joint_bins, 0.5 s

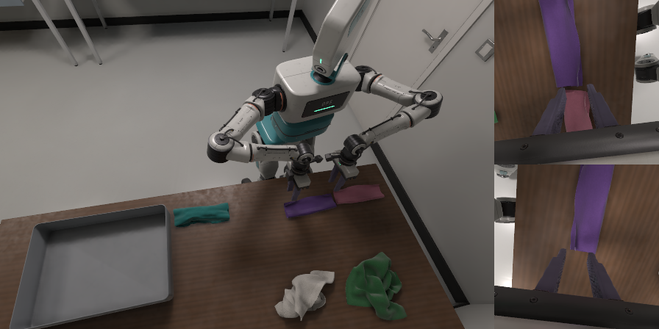R joints 105 56 -106 132 84 -80 -6, 375 -209 913, 17 -2 -98, 98 -12 17, 40. L joints 111 11 -110 108 95 -68 -3, 401 -4 912, 17 -2 -99, -98 12 -17, 40. Torso joints 342. Base. Camera 688 -613 1888, -46 24 -86, 37 93 6

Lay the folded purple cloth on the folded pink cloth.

128 126 124 121 132 130 156 80 125 127 126 121 130 128 156 80 127 128 128 128
